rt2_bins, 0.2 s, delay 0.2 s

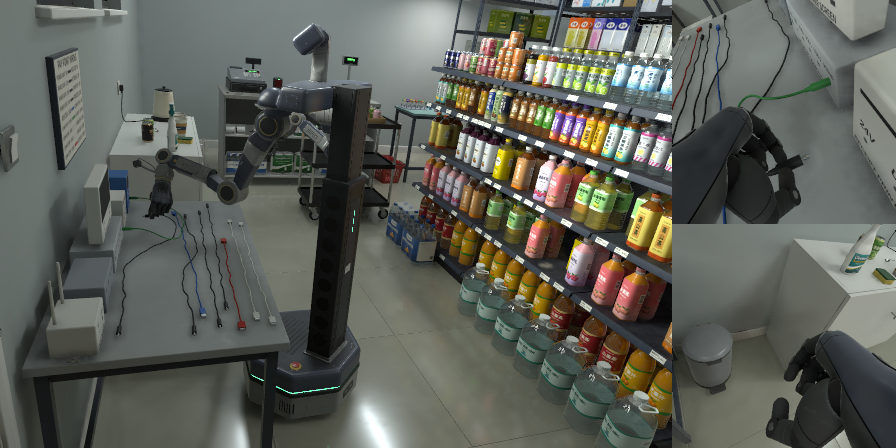R 440 -274 158, 0 34 -94, 100 -1 0, 10, tips 17 29 106, 17 65 108, 6 43 74, -10 40 66, -21 39 60. L 461 418 37, 19 22 -96, 78 -62 1, 0, tips 19 -35 106, 19 -56 107, 7 -45 63, -10 -43 56, -22 -42 51. Base. Camera -863 1616 752, 40 -84 -37, -88 -46 10

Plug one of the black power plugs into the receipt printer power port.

0 128 128 128 128 128 128 228 128 128 128 128 128 128 128 128 128 128 128 128 128 128 128 140 143 125 131 123 114 255 128 128 128 128 128 128 128 128 128 128 128 128 128 128 128 128 128 128
